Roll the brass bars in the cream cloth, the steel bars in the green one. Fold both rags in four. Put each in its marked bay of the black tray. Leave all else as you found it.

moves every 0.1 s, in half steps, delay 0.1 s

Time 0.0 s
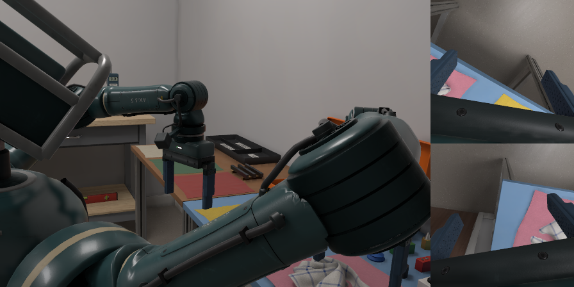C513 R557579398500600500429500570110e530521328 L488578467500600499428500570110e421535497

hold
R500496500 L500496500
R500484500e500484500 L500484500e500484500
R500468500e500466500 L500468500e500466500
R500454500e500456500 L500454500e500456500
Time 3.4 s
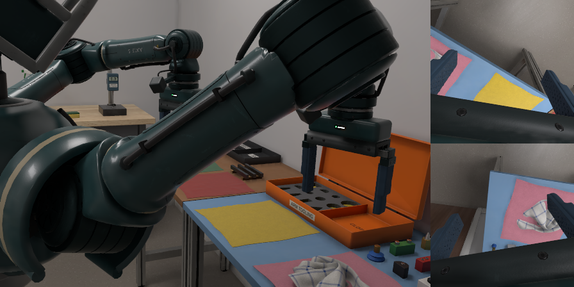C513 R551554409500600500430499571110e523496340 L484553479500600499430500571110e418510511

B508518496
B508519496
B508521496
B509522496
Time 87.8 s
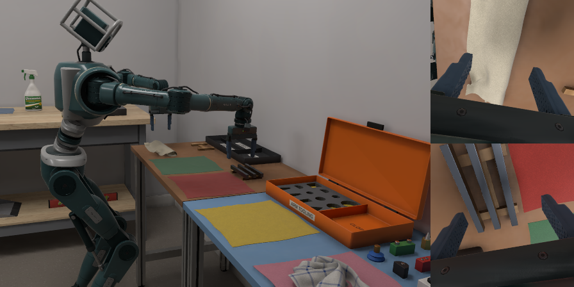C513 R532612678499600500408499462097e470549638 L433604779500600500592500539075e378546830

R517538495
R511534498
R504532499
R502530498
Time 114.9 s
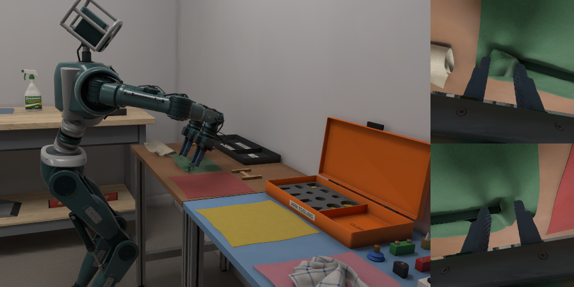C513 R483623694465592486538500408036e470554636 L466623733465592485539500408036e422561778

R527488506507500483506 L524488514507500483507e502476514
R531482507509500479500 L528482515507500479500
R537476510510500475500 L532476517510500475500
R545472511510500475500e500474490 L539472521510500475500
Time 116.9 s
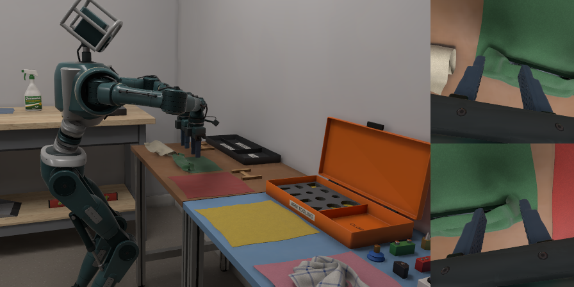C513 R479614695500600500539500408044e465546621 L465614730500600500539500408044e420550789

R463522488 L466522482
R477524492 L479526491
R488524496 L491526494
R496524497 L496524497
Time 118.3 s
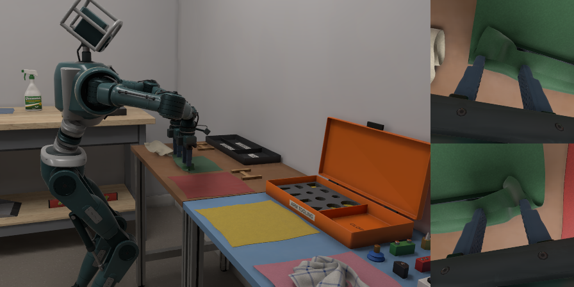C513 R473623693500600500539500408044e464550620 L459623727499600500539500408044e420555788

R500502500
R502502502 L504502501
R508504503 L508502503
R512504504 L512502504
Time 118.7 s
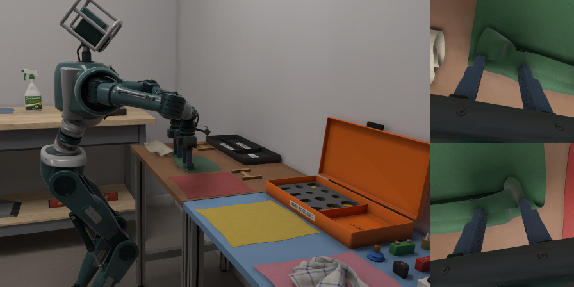C513 R474623693500600500539500408044e465550620 L460623727499600500538500408044e420555788

R513502506 L513502504
R513502506 L513502504
R513502506 L511502506
R511502506 L511502506
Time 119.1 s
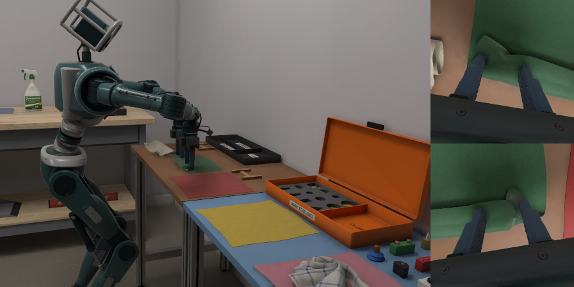C513 R477624694500600500539500408044e465551622 L463624729499600500538500408044e420555788

R512502504 L513502506
R513502504 L513502504
R513502506 L513502504
R513502506 L513502506
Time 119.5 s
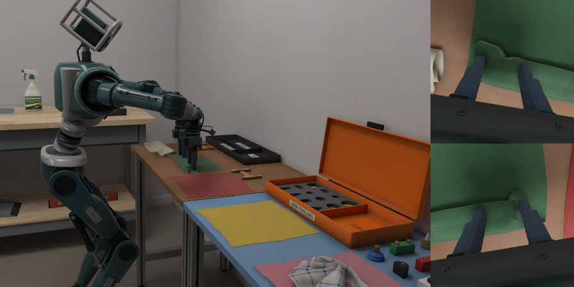C513 R479624695499600500539500408044e466551623 L465624729499600500538500408044e420556787

R513502504 L511502506
R510502504 L510502504
R506502501
hold
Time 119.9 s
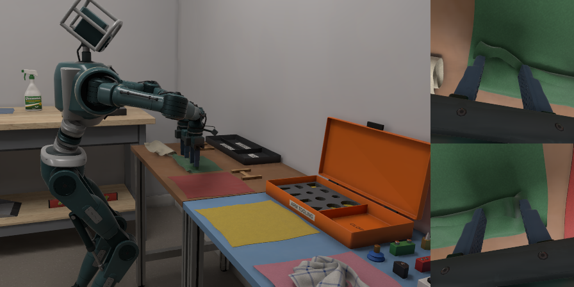C513 R482624696499600500539500408044e466551624 L468624731499600500539500408044e420556786

hold
hold
R510502504 L508500503
R517502507 L517502509
R521500507 L521502509500500498500
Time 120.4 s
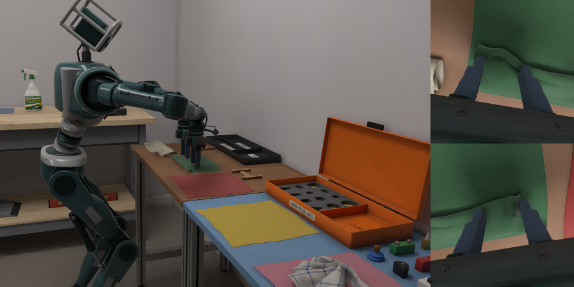C513 R484624697499600500538500408044e467551626 L470624732499600500539500408044e421556786

R523498508 L521498509
R525492506500502498500 L522492512
R529488507 L524486514
R534482505 L526478516
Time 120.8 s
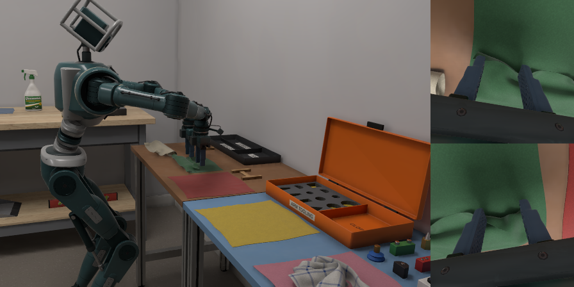C513 R489623698500600500538500407044e468551628 L474623734500600500538500408044e421555785

R538478504 L531474519
R548476504 L539474525
R556478505 L546474530
R560478506 L549476532
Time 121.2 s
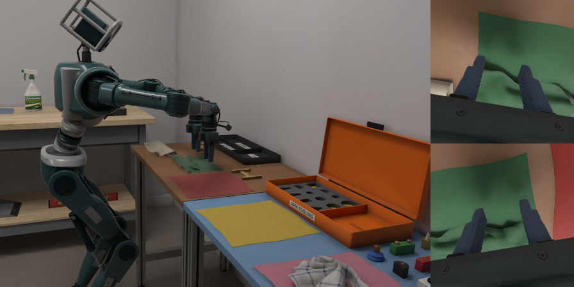C513 R499618700500600500538500407044e469550632 L483617739500600500538500408044e422553782

R558480505 L548480530
R536488502 L529486519
R510496500
L502500500
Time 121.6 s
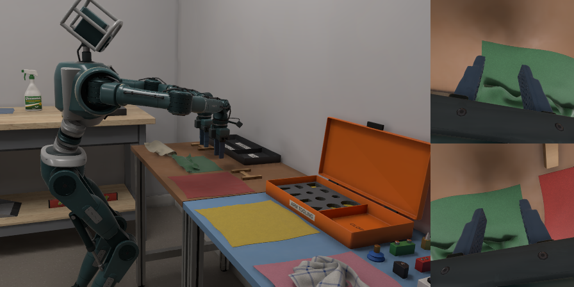C513 R507615700500600500538500407044e470549635 L489614744500600500538500408044e424552778

hold
hold
R504520503500498500500e501502506 L504520503
R507538505 L507540505
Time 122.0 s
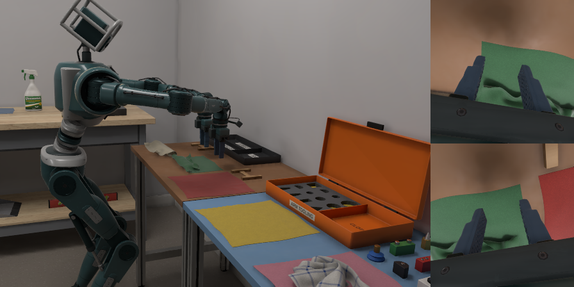C513 R508616700500600500538500408044e470549636 L490616744501600500539500408044e424552778

R507540505 L507544505500502502500
R504536503 L504538503
R500530500 L500532498
R500528500 L500528500
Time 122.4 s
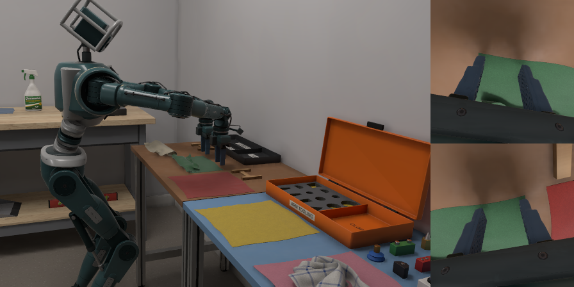C513 R509624701500600500539500408044e470553638 L491625745500600500538500407044e424557775

R500516500 L500516500
L500506500
R500500500
hold
hold
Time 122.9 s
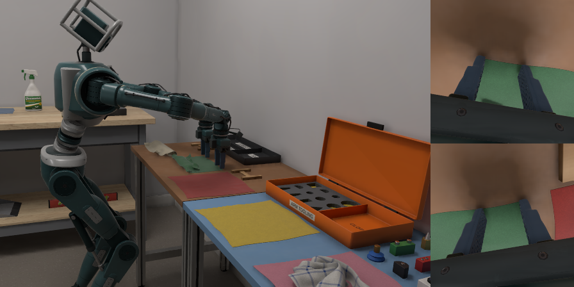C513 R509626701500600500539500408044e470554639 L491627745500600500538500407044e424558774

R500504500 L500502500
R500508500 L500506500
R500508500 L500510500
R500508500 L500510500
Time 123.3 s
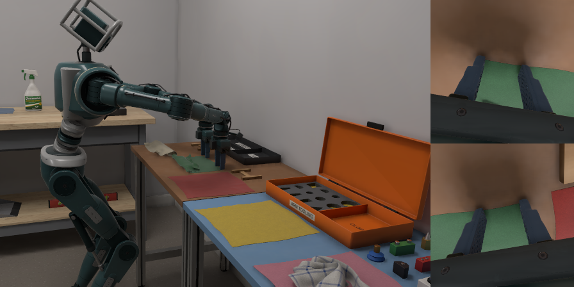C513 R509628701500600500539500408044e470554639 L491628745500600500538500407044e424559774

R500510500 L500508500
L500508500
L500510500
L500512500
hold
R500512500502500500497 L500510500500500500496
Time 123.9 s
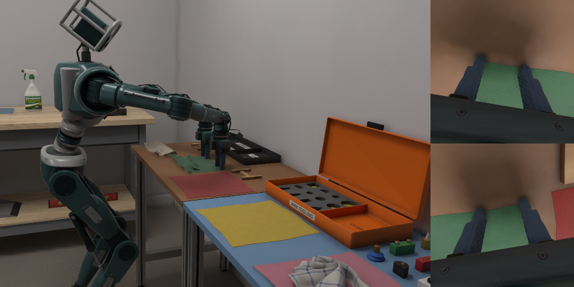C513 R509628701500600500538500408044e470555639 L491629745500600500538500407044e424560773

hold
R498510502500500502496 L500510500500498502497
L502510498
R497510504502498500497 L502510498500500500497
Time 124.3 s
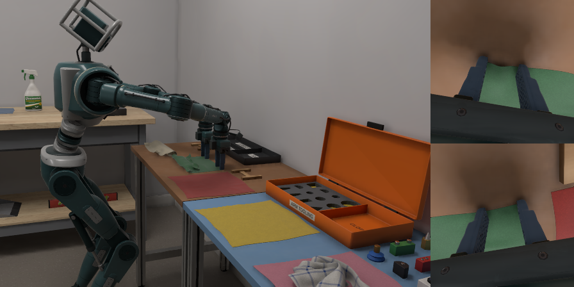C513 R509628701500600499538499408038e470555639 L491629744500600500538500408038e424560773

L500510498
R498510502500500502497 L500510498500500500497
R497512504
R497510504502500500496 L500510498500500500496
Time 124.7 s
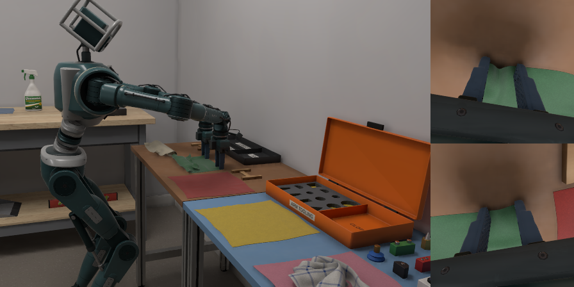C513 R508628702501600500539499408032e470555639 L491629744500600500538500408032e424560773

hold
R498510502500500502497 L500510498500500502497
R498512502500500502500
R498510502500500500497 L500510498500500500497
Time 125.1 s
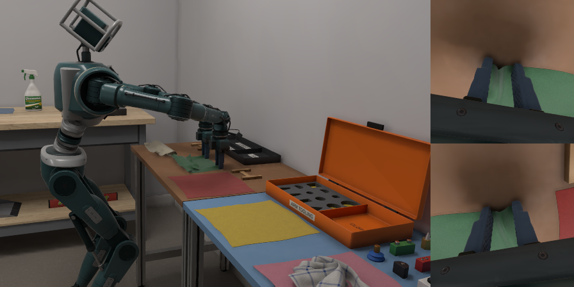C513 R508628702500600500539500408026e470555640 L491629743500600500538500407026e424560772

hold
R500512502500500502497 L500510498500500500497
hold
R498510502500500500496 L500510498500500502497
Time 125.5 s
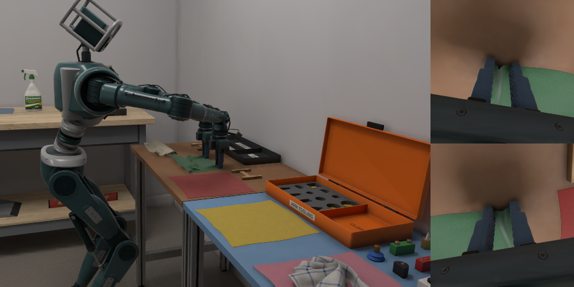C513 R508628703500600500539500408021e470555640 L491629743501600500538500407020e424560772

hold
R500512500500500500497 L500510498500500500496
hold
R498510500500500502496 L500510500500500502497
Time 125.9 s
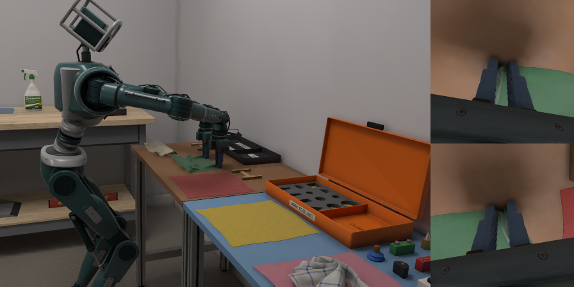C513 R508628703501600500539500408014e470555640 L492629742500600500538500407014e424560771

L500512498
R500512500500500500497 L500510498500500500497
hold
R498512500 L502510500500500500497
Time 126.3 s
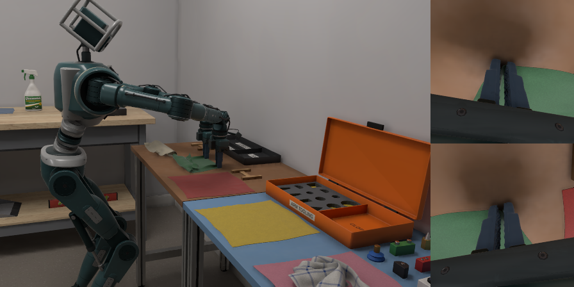C513 R508628704501600500539500408006e470555641 L492629742500600500538499407007e424560770

hold
R498510500500500502497 L500512498500500502504
R498510502 L500510498
L500510498500500500495
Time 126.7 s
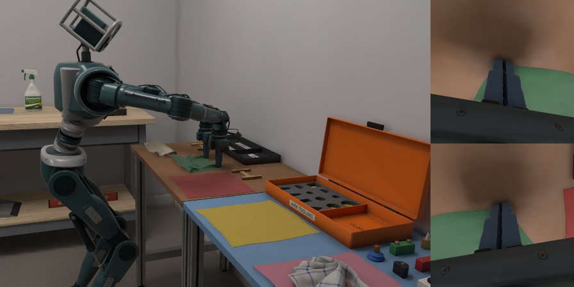C513 R507628704500600500539500408002e470555641 L492629742500600500538500407003e424560769

R500512502 L501510496
hold
R498510502
hold
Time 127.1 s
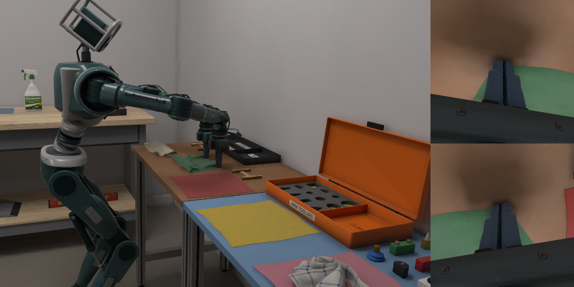C513 R507628704500600500539500408002e470555641 L492629741500600500538500407002e424560769

hold
hold
hold
R494494497 L495492495
R487476496 L487472494500498500500
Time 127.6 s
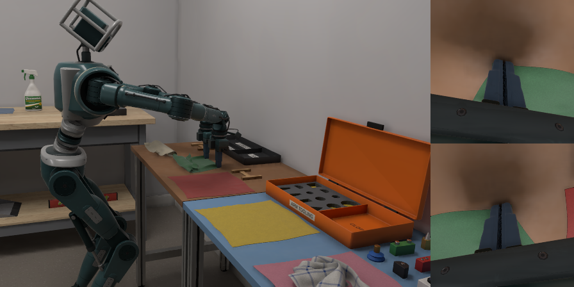C513 R507627704500600500539500408002e470555640 L492628741500600500538500407002e424559770

R485460493 L483456495
R481456493500502500500 L481454493
R479462491 L477460490500500502500
R473464490500500502500 L473462490
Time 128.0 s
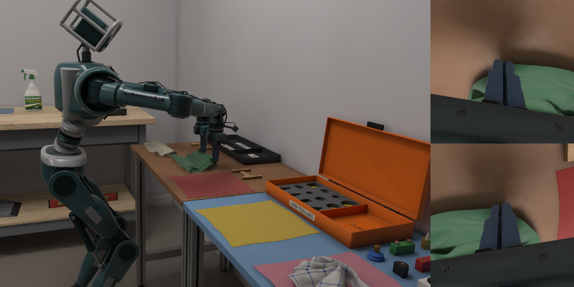C513 R503619703500600500538500408002e470551635 L487619739500600500539500408002e424555777

R471464489 L470464487
R469464489 L470466487
R466472486500500498500 L468472487502500498500
R464478484501500496500 L464480486503500496500e492482527
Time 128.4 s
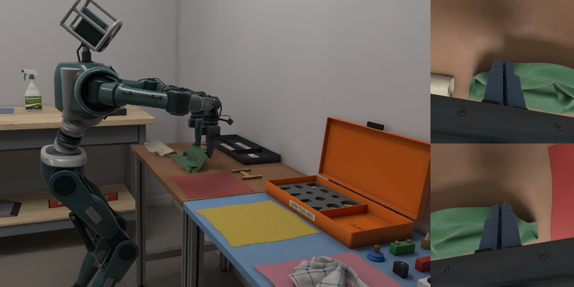C513 R496611700501600500538500408002e468548629 L481611736501600501539500408002e422552783

R460484483503500494500 L460484485503500494500
R458486483503500494500e488484464 L460486483503500494500
R460486483503500492500e487484467 L460488483503500494500
R460488483503500492500e485496467 L460488483503500492500
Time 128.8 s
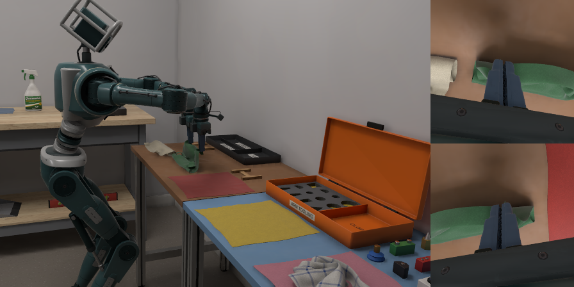C513 R487608696506600503538500408002e466545622 L472608733506600503539500408002e421549788

R458496485503500492500e485502467 L460496483504500490500
R458508483504500490500e485500469 L460508483504500490500
R460512483506500489500e483504469 L460512483504500488500e497504506
R460512483506500489490 L460512483504500488500e497504506
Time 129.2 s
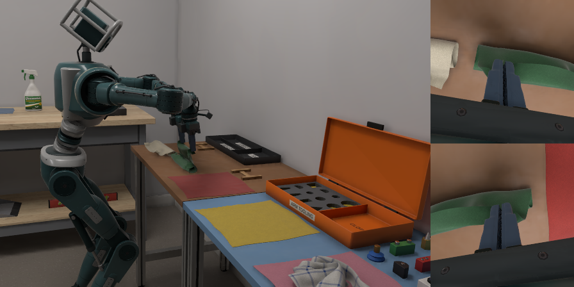C513 R478608692514599506538500408002e462545614 L463608729514599506539500408002e419549791

R464518486504500488500 L462518484506500489500e500502500
R468524487504500488500 L468524487506500489500
R468530487506500489500 L470528487504500488500
R470532487506500489500 L470532487504500488500
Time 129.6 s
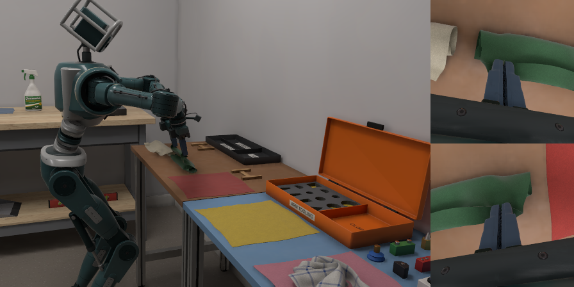C513 R470613689523597510538500408002e459548609 L455613726523597510539500408002e419550790

R475534490504500488500 L475536490506500491500
R481540493504500490500 L481540491504500490500
R487538496503500494500 L487538494503500492500
R490534496503500496500 L492534497
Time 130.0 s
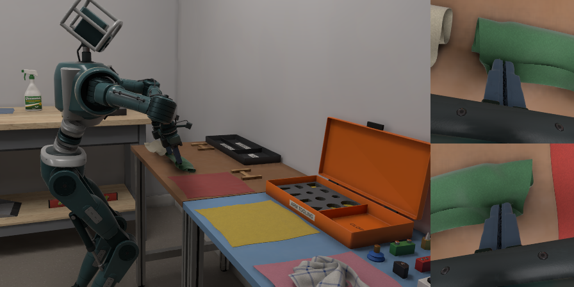C513 R466622688530594513538500408002e457553607 L451622724530594513539500408002e420554788

R496530499 L496530499500500498500
R500524500 L500524500
R500512500
hold
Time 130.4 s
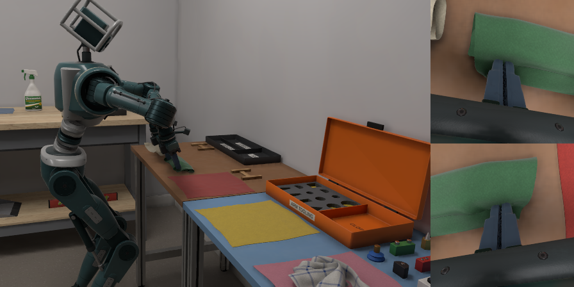C513 R465626687531594513538500408002e457555608 L450626724531594513539500408002e420557787

L500500500
hold
R500502500500500500510 L500500502500500500510
R500500498500500500507 L500500502500500500507
R501498496500500500507 L497498504500500500510
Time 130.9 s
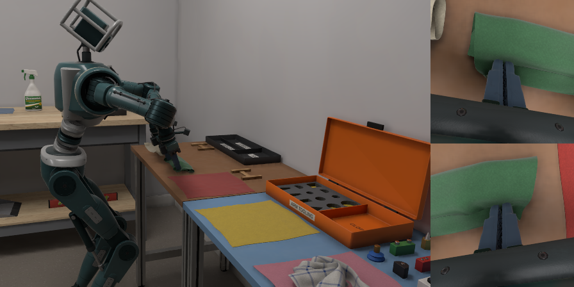C513 R465627687531594513538500408009e457555608 L450626724531594513539500408010e420557788

R501498494 L497498504
R501498494498500500508 L497498504500502500512
R499498494 L495498503
R497496495500500500512 L493496505500500500511
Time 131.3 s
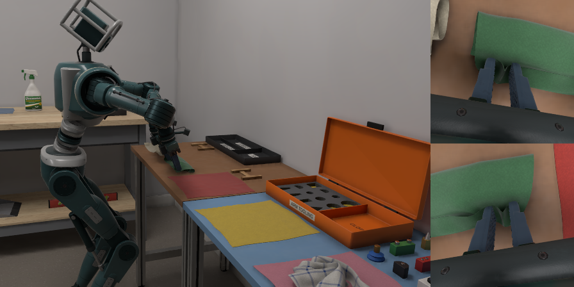C513 R465626686531594513538500408022e456555607 L450626724531594513538500408022e419557789

R495494493500500502500 L489496504499500504500
R493492491497500508510 L488492502497500508510
R491488490494500511500 L486486500496500512500
R491480490493500515503 L486480498495500515500
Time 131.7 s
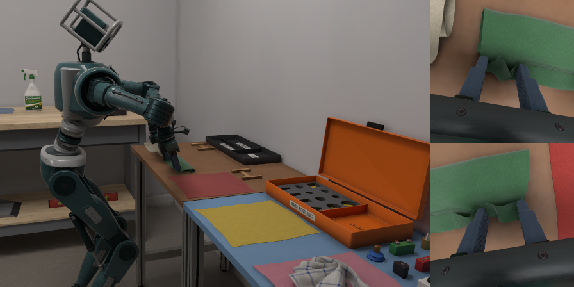C513 R464625684528595511538500408041e455553605 L447624725528595511538500408041e419556791

R493470493493500517500 L490472498493500517500
R499462494493500515500 L496464499493500517504
R509456497493498515500 L506456503493500515500
R518452501493500515500e509472508 L515450507493500515500
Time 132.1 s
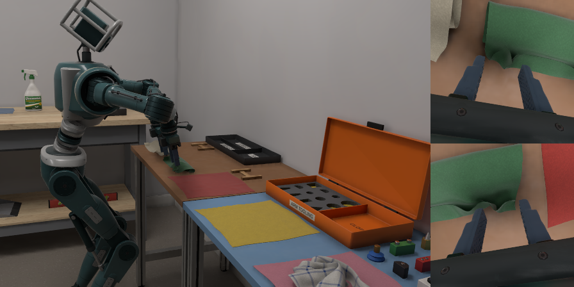C513 R463617683516599506538500408044e456549605 L446617725516599507538500407045e418553793

R530448505493500515500e514470516 L527446510493500515500
R542442505494500513500 L536440514494500513500
R547438508494500513500 L542438517496500513500
R543444507494500513500 L540444517496500513500
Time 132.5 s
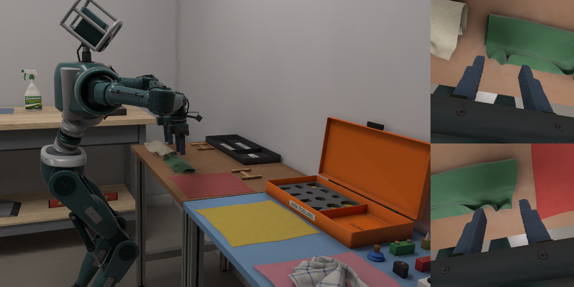C513 R471605684505600502538500408044e459543609 L452604728505600502538500407045e418547794

R528466505 L525466510
R510488502
hold
hold
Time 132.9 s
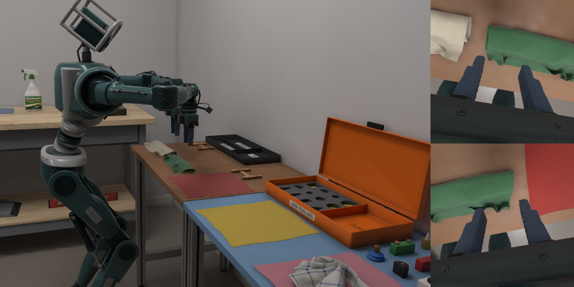C513 R475598685500600500538500408044e460541611 L457598729500600500538500407045e418545793

hold
hold
B500499500
B500497500
B500494500
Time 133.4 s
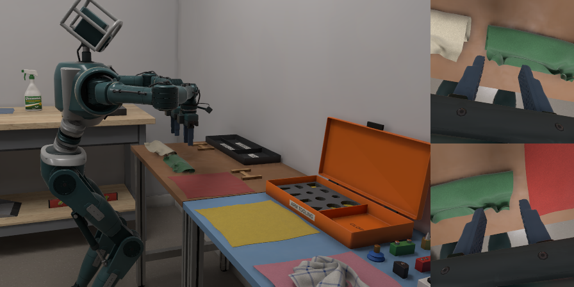C513 R475598684500600500538499408044e460541611 L457598729500600500538500407045e418545793

B500490500
B500486500
B500483500
B500480500
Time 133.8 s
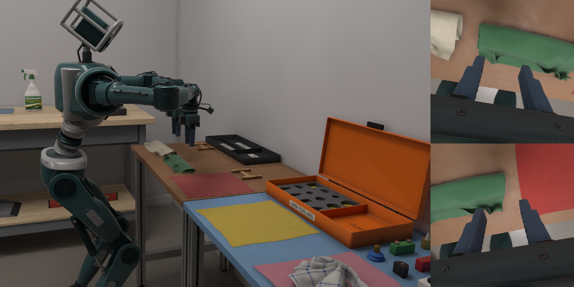C513 R478598679500600500538499408044e462541605 L459598724500600500538500407045e421545787

B501477500
B501474500
B500472499
B500470499
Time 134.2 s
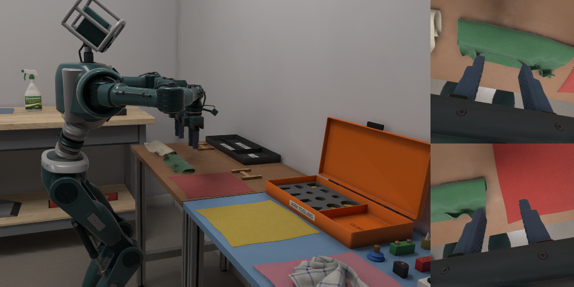C513 R482598668500600500538499408044e467541595 L464599713500600500538500407045e426545777

B500468500
B500467500
B501465500
B501464500
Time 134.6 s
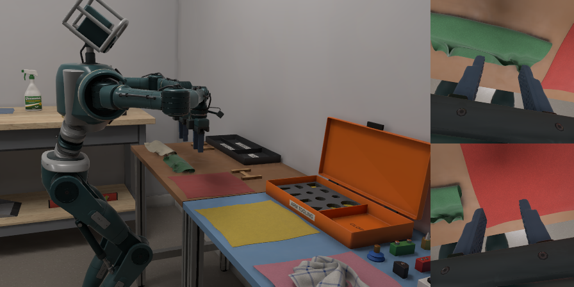C513 R488598655500600500538499408044e473541581 L470598699500600500538500407045e432545763

B500463500
B500462499
B501462499
B501463500
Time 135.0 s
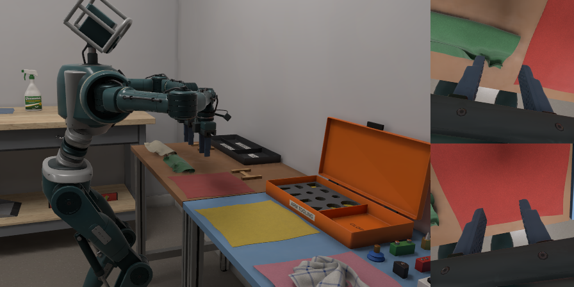C513 R495598639500600500538500408044e479541565 L477598684500600500538500407045e439545748

B500463500
B500463500
B500464499
B501465500
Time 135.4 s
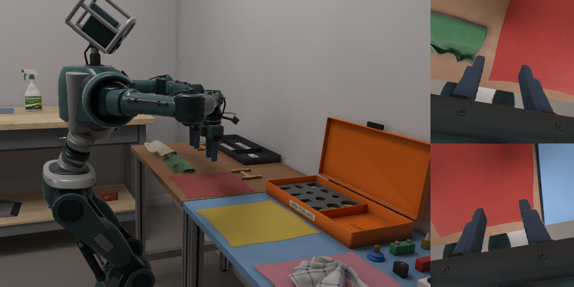C513 R502598624500600500538500408044e486541550 L483598669500600500538500407045e445545732

B501468500
B500470500
B500472499
B500475500
